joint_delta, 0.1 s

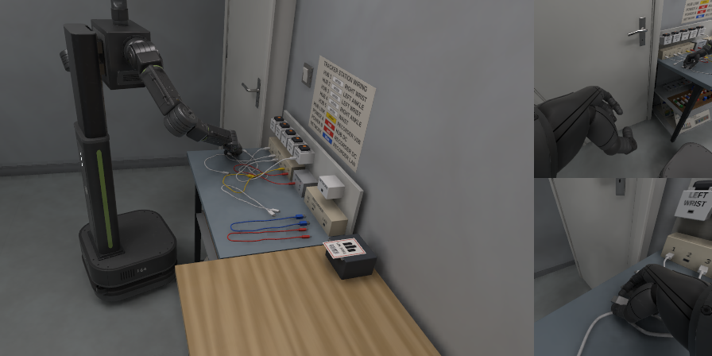R joints 6 60 -39 90 109 -27 -19, 428 -268 11, -12 58 -81, 98 20 0, 6, tips 14 27 104, 13 55 105, 5 37 56, -8 34 50, -18 33 46. L joints -49 39 44 131 93 -69 -8, 272 316 180, -14 -51 -85, -97 26 0, 15, tips 14 -20 90, 14 -58 91, 6 -37 62, -8 -34 56, -18 -33 50. Torso joints 780. Base. Camera -400 -1719 843, 52 70 -49, 83 -54 10

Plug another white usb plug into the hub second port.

R499500500500500500500511t498491501i499504500m500500506r500501503l500500504 L500500500500500500501500t500500500i500499501m500500499r500500500l500500500
